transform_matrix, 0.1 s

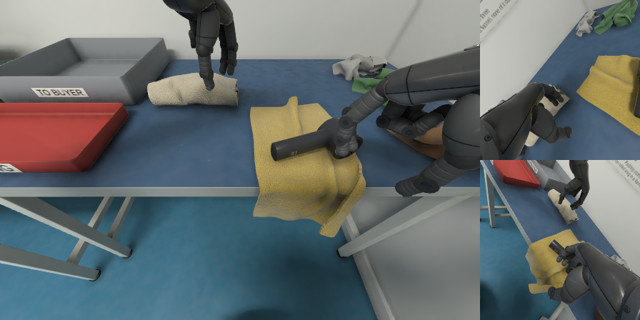R 458 -154 885, -4 0 -100, 88 48 -3, 54, tips 15 12 124, 24 81 125, 6 81 125, -10 40 66, -22 39 60. L 658 39 902, 0 0 -100, -93 36 0, 53, tips 15 -13 124, 24 -81 126, 6 -81 125, -10 -40 66, -21 -39 59. Base. Head 0 20. Camera 333 0 1032, 66 0 -75, 0 -100 0
right matrix: -0.477 0.878 -0.037 0.458 0.878 0.478 0.005 -0.154 0.022 -0.030 -0.999 0.885; gripper: 0.054; thumb: 0.015 0.012 0.124; index: 0.024 0.081 0.125; middle: 0.006 0.081 0.125; ring: -0.010 0.040 0.066; little: -0.022 0.039 0.060
left matrix: -0.363 -0.932 -0.004 0.658 -0.932 0.363 -0.003 0.039 0.005 0.003 -1.000 0.902; gripper: 0.053; thumb: 0.015 -0.013 0.124; index: 0.024 -0.081 0.126; middle: 0.006 -0.081 0.125; ring: -0.010 -0.040 0.066; little: -0.021 -0.039 0.059
base: 0.000 0.000 0.000
head: 0.001 0.348

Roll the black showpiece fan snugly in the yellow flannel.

right matrix: -0.407 0.913 -0.011 0.496 0.913 0.408 0.004 -0.177 0.008 -0.008 -1.000 0.901; index: 0.024 0.082 0.125; little: -0.021 0.039 0.059
left matrix: -0.350 -0.937 -0.001 0.661 -0.937 0.350 -0.001 0.028 0.002 0.000 -1.000 0.903; ring: -0.010 -0.040 0.065
